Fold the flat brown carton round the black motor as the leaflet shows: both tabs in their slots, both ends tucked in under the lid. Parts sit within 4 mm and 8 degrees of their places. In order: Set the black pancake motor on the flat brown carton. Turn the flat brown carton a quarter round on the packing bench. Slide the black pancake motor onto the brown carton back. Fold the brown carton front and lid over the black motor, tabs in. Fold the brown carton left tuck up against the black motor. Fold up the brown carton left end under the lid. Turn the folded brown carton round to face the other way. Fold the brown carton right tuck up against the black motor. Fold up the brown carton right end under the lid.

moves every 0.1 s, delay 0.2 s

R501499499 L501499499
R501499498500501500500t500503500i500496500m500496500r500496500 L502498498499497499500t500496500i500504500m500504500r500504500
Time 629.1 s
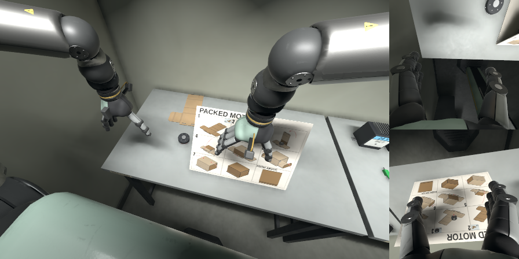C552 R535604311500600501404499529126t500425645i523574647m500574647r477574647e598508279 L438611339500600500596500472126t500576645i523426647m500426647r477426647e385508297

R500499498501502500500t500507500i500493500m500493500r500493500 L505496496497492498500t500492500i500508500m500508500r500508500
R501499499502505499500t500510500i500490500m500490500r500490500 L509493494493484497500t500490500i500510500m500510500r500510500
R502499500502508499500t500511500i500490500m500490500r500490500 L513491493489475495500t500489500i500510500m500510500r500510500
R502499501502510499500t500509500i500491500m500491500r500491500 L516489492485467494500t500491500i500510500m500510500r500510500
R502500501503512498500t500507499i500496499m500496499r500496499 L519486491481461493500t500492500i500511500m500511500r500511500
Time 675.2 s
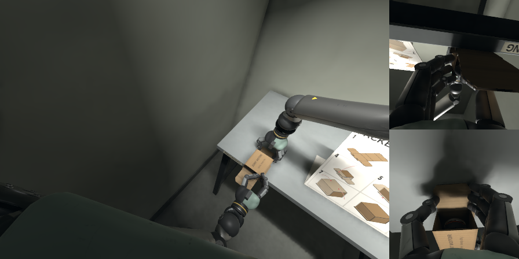C551 R587667348500600500572500431056t500461645i523538646m500535646r477535646e606555288 L568664312568500573427504568004t500510643i523491646m500489646r477499643e448639260

R501498498m500505501r500505501 L491499490i500498501m500499501r500493502
R501495498 L494499492
Rm500499500r500499500
R499497499
Rm500497499r500497499
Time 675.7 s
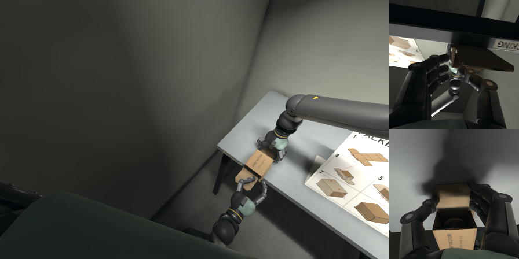C552 R587666347500600500573500431061t500461645i523537647m500540647r477540647e606554287 L563664306568500573427504568018t500518644i523483646m500482646r477484646e443639256

hold
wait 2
L498499499
R498499499
hold
hold
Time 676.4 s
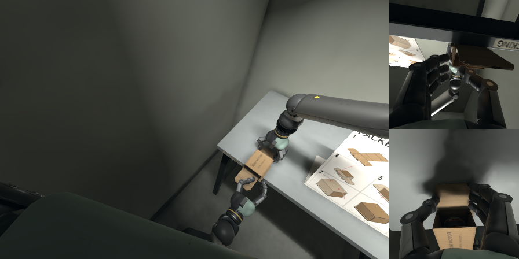C552 R587666347500600500573500431057t500462645i523537647m500537646r477537646e606554287 L562664306568500573427504568018t500518645i523483647m500483647r477483647e443639256

hold
R499496499t500496500i500503500m500503500r500504500 L498499499497500497500
R499491499t500493500i500507500m500507500r500507500 L496498498494500494500t500495498i500503499m500503499r500503499
R499483499t500489500i500510500m500510500r500510500e501487500 L493496497491500490500t500499500i500501500m500502500r500501500
R499477499t500488500i500512500m500512500r500511500 L490495497487500487500t500497499i500502499m500502499r500502499
R498475499t500487500i500512500m500512500r500512500 L489495497485499484500t500490496i500506498m500506498r500506498
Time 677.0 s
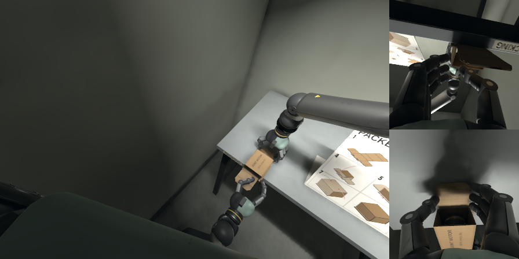C552 R587664347500600500573500431062t500460645i523539647m500539646r477540646e607553287 L562663306568500573427510568017t500518644i523483647m500483647r477483647e442639256

R496476497t500487500i500512500m500512500r500512500 L489494497484499483500t500501501i500501500m500501500r500501500
R492481493t500487500i500512500m500512500r500512500 L490495497483500483500t500499500i500501500m500501500r500501500
R488487488t500490500i500509500m500509500r500509500 L490494498483499482500t500494498i500503499m500503499r500503499
R483494484 L491495499484499482500t500503502i500499501m500499501r500498501
R481498481 L492495500484499482500t500503502r500498501e492499497
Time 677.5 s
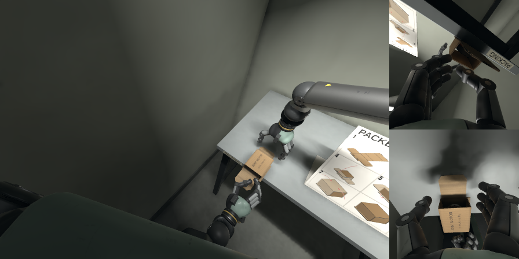C552 R585653346500600501573500431096t500443645i523557647m500557647r477557647e609544285 L557661305568502573435548559009t500514643i523487646m500487646r477487646e436639251

R479499479 L492495501483500483500e492499498
R479499480 L493495502484500483500
R480500481 L493496502484499483500m500499500
R482503483 L494497501483499483500
R486508487 L494497502483500482500
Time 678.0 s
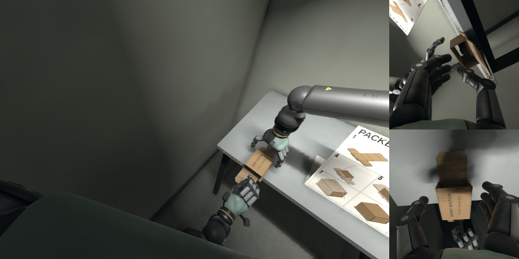C552 R576651337500600501573500431107t500437645i523562647m500562647r477562647e611543283 L553659305568504574456582537012t500515645i523486647m500486647r477486646e431639248

R490513490 L494497503484500482500
R495516495 L495498503485499484500
R498517498 L496498502486499485500
R499514499 L497498501489500489500
R499509499 L497499501493500493500
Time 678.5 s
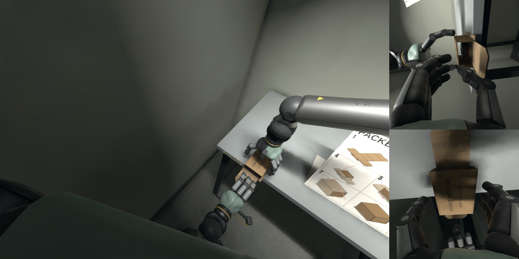C551 R570657331500600500573500431107t500437645i523562647m500562647r477562647e611546284 L550657307568505573484598507013t500516645i523486647m500485646r477486646e428638244

R499506499 L498499500497500496500
R499505499
hold
hold
hold
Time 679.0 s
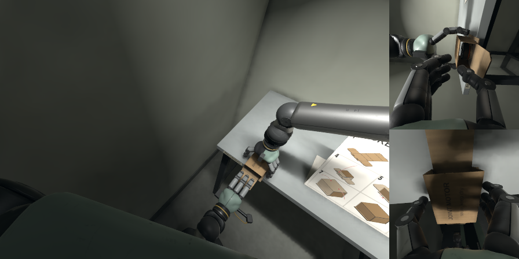C551 R569662331500600500573500431107t500437645i523562647m500562647r477562647e610550285 L550657307568506573497600495013t500516645i523486647m500485646r477486646e427638242

R500499499t500505500i500497500m500497500r500497500
R501499499500501500500t500508500i500494500m500493500r500493500
Rt500511500i500491500m500490500r500490500
R501499499500501500500t500510500i500489500m500489500r500489500
Ri500489500m500488500r500488500
Rt500505500i500489500m500488500r500488500
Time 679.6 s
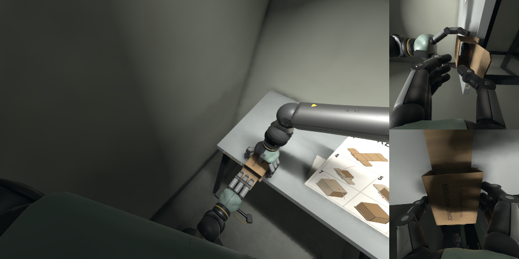C551 R570663331500600500572500431095t500443645i523557647m500556647r477556647e610550284 L549657307568506573497600496013t500516645i523486647m500485647r477486646e427638242

Rt500493500i500489500m500488500r500488500
Rt500499500i500499500m500499500r500499500
Rt500513501i500498500m500497500r500498500
R499500500t500526500i500496500m500495500r500495500
R502500502t500527499i500490500m500493500r500493500
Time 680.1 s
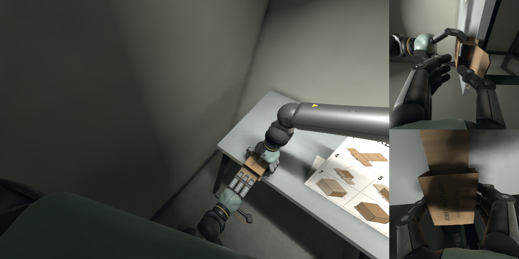C551 R570663331500600500572500430083t500442645i523544647m500543647r477543647e611550284 L549657307568506573496600496013t500516645i523486647m500485646r477486646e427638242

R505499505t500527497i500483498m500485499r500485499
R510499510500499500500t500527497i500482498m500484499 L501502500
R513499515500498500500t500526497r500484498 L502505502
R516499518500498500500 L504509504500499500500
R515499518 L505512505
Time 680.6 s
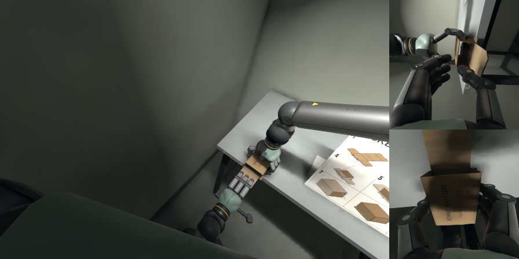C551 R573663333500600500572500431080t500448645i523546647m500546647r477546647e610550285 L550658308568506573496600496013t500516645i523486647m500485647r477486646e427638243

R513500514501499500500 L507514506
R509501510501498500500 L507515506500499500500
R505501506 L507515506
R502502502 L506515506
L506513506
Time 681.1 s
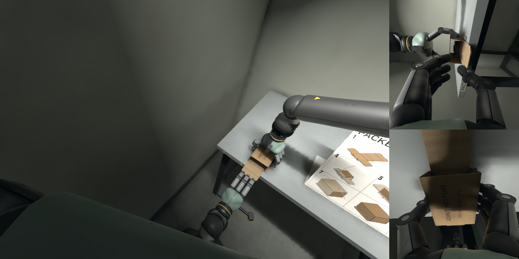C551 R580663341500600500574500433080t500448645i523545647m500545647r477545646e609550286 L553664311567505574497600496013t500516645i523486647m500485647r477486646e433639243

L505511505
L503508503
L501505501
L500502501
hold
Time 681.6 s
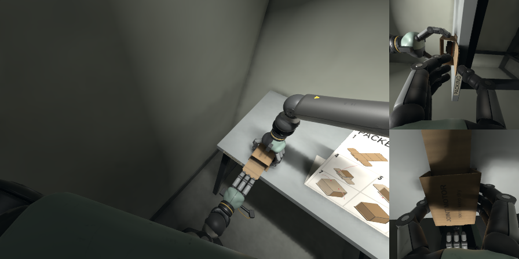C551 R581663342500600500574500433079t500448645i523545647m500545647r477545646e608551286 L556671314567505574497600496013t500516645i523486647m500485647r477486646e439639245

hold
hold
Lt500492499i500512496m500508499r500512496
hold
Li500512496r500511496
Lr500506498
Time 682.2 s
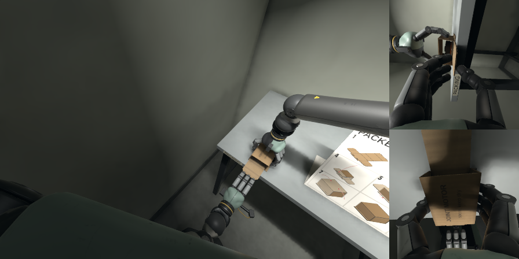C551 R581663342500600500574500433079t500448645i523545647m500545647r477545646e608551286 L556672314567506574497600496007t500513645i523491645m500488646r477490645e439639245

hold
Li500501499
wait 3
L500499500500499500500
L500499502
L501500503
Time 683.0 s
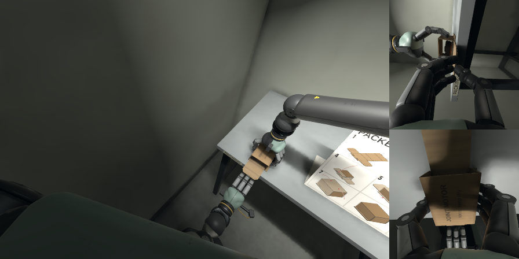C551 R581663342500600500574500433079t500448645i523545647m500545647r477545646e608551286 L556672314567506574496600496000t500509644i523499642m500492646r477499642e439639245

L502500503
L502499503
L502499503
L502499502
L502499502
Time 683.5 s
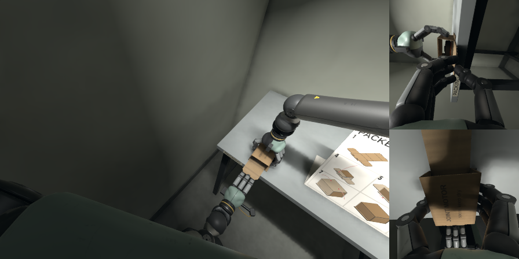C551 R581663342500600500574500433079t500448645i523545647m500545647r477545646e608551286 L557672316566506575496600495000t500509644i523499642m500492646r477499642e441639245

L502499503t500499500
R499499499 L499499499
Lt500498500
hold
Lt500499500
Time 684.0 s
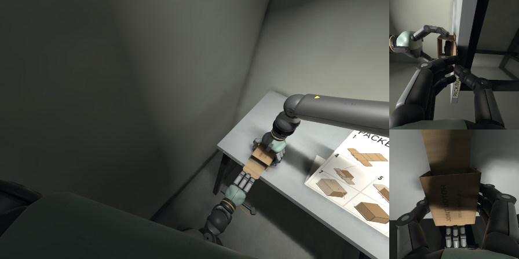C551 R581663343500600500574500433079t500448645i523545647m500545647r477545646e608551286 L558672316566506575496600495000t500508644i523499641m500492646r477499642e441639246

hold
hold
L500497500
L500494501t500500499
L502491503500500501500
L503490503499500502500
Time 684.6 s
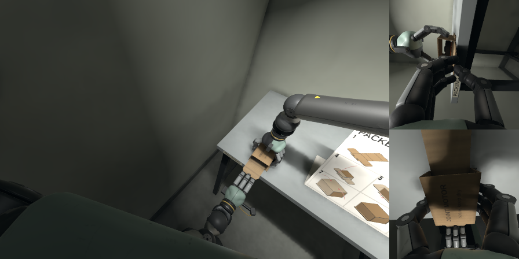C552 R581663342500600500574500433079t500448645i523545647m500545647r477545646e608550286 L558671316566506575496600495000t500508644i523499641m500492646r477499642e441639245

L504490504497500502500
L504490506496500503500
L505490507496500504500t500499500i500498502
L507491508495500504500t500498500i500496503r500498501
L508492509493500505500
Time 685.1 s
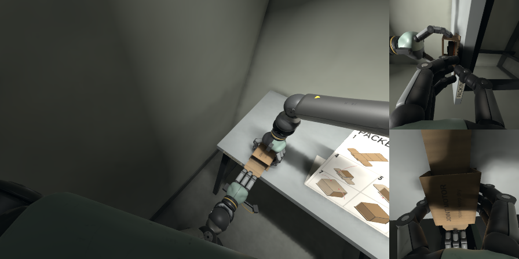C551 R581663343500600501574500433079t500448645i523545647m500545647r477545646e608550286 L559667317566511574493599492000t500509644i523500641m500492646r477500641e440639246

L509493511492500507500t500497501i500495504r500497502
L509495511492500507500
L507497509493500506500t500501500i500500499r500503499
L505499505494500505500i500502498
L502503502495500505500t500504499r500502499
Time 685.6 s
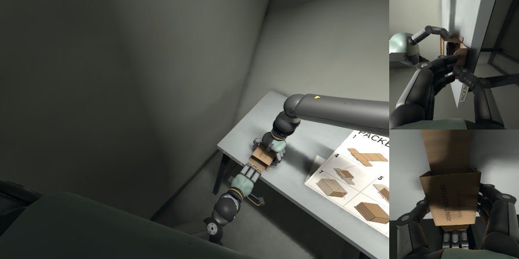C552 R581663343500600500574500433079t500448645i523545647m500545647r477545646e608550286 L562664321564527572482596480000t500506644i523497644m500492646r477497643e443639248

L499506499t500504499
L497508497t500504500
L496508496501500499500t500503501
L496505496502500498500t500502503
L497504497t500500503m500506498
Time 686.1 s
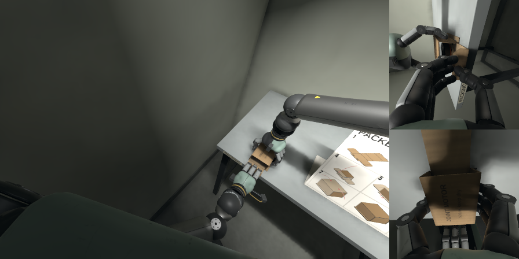C552 R581663342500600500574500433079t500448645i523545647m500545647r477545646e608550286 L563666322562536570476593473000t500509643i523499642m500492646r477499642e445639248

Lt500498501m500511496
Lt500496500m500512495
Lt500495498
Lm500510496
L498503499t500500499m500503499
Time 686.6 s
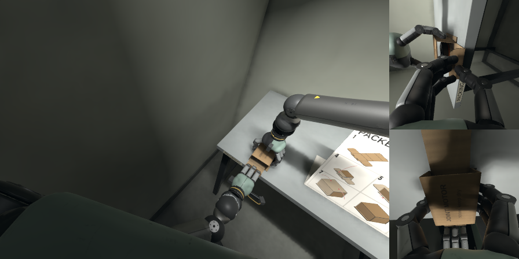C551 R581663342500600500574500433079t500448645i523545647m500545647r477545646e608550286 L562667321563534570478594475003t500509645i523499642m500489647r477499642e444639248

L497504498499500501500t500504501m500499500
L496505497498500502500i500499500m500499500r500499500
L497504497t500504501i500498500m500500499r500498500
L497503498498500501500t500504501
L498501499498500501500t500505501i500496501m500501499r500496501
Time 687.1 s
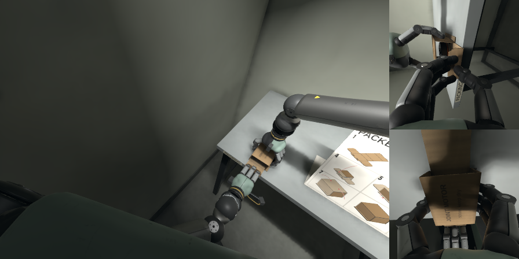C552 R581663342500600500574500433079t500448645i523545647m500545647r477545646e608550286 L562668320562535570477594474007t500509644i523499642m500484648r477499642e444639247

L501497502t500507500i500492502m500500498r500492502
L503494504499500501500i500491503m500501498r500491503
L505492506498500502500i500492503m500501498r500491503
L505492506i500494503r500493503
L503495504i500495502
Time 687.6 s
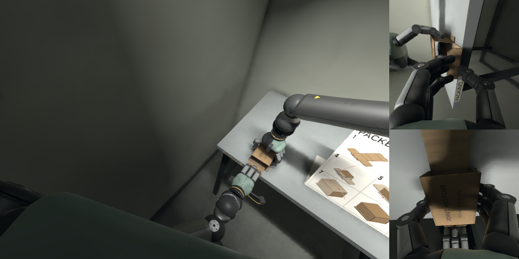C552 R581663342500600500574500433079t500448645i523545647m500545647r477545646e608550286 L562667321562537569475593472015t500515645i523491644m500483647r477492643e445639248

Li500494502m500501500
Lm500501501
Li500495502r500498501
L501499501t500499501i500499502m500500501r500500501
L503497504499500500500t500500501i500498500r500499500
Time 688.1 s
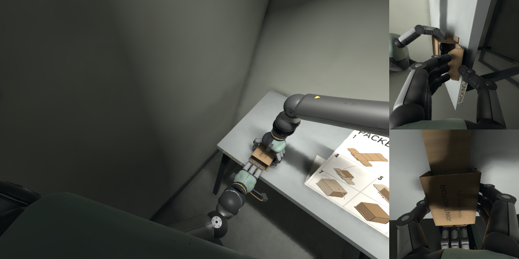C552 R581663342500600500574500433079t500448645i523545647m500545647r477545646e608550286 L564666322561539568474592471015t500517645i523485646m500484646r477486646e447639249

L505496507t500492497i500505498m500504498r500504499
L507496509t500484493i500510496m500509497r500508497
L509497510502500499500t500480491i500511496m500511496r500511496
L509497511504499497500t500487495i500508498m500508498r500507498
L506499508506500495500t500496499i500504499
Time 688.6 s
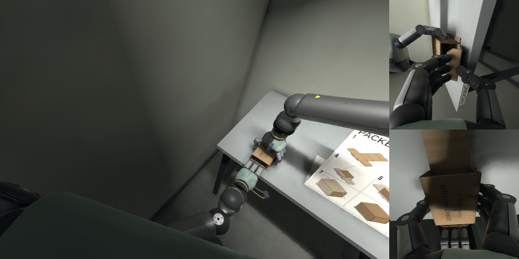C551 R581662343500600501574500433079t500448645i523545646m500545647r477545646e608550286 L565664324561540568473591470002t500508641i523489645m500489645r477489645e448639250

L504500505508500493500t500502502i500502500m500502499r500503499
L502499504509500492500t500506504i500500501m500501500r500501500
L502497503510500492500t500509505i500499500m500499500r500499500
L502494503510500491500
L502490503509500492500t500508504i500499500
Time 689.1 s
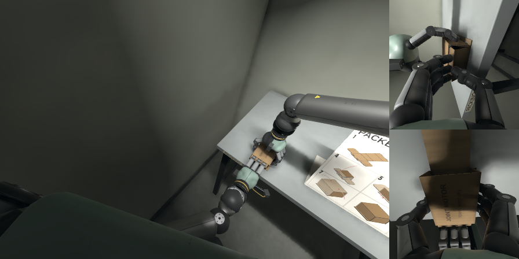C552 R581663343500600501574500433080t500448645i523545647m500545647r477545646e608550286 L568662327565524572484597482000t500503639i523489646m500489645r477489646e449639251

L501487503507500493500t500510505i500498501m500498501r500498501
L502487503505500495500t500509504
Lt500507504
Lt500505503
hold
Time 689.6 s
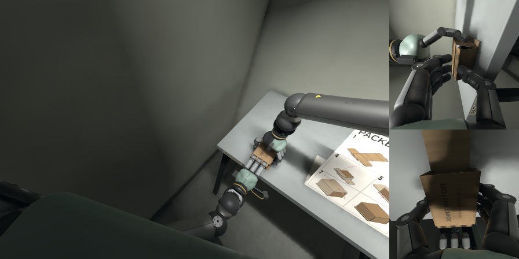C552 R582662343500600501574500433080t500448645i523545647m500545647r477545646e608550286 L568659327566510574494600493011t500516644i523487646m500487646r477487646e448639252

R499499499500500500500 L499499499500500500500t500502502
Lt500501502
Lt500499501
Lt500498500
hold
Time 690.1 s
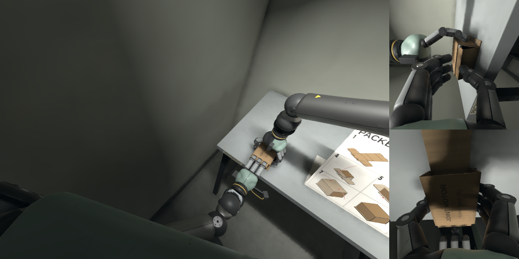C552 R582662343500600500574500433080t500448645i523545647m500545647r477545646e608550286 L568659327566510574493599492014t500519647i523487646m500487646r477487646e448639251

L500499501t500498499
L501499503501500499500t500497499
L502498504502500498500
L502495504503500498500t500497499
L502493504502500498500
L503493504t500498499
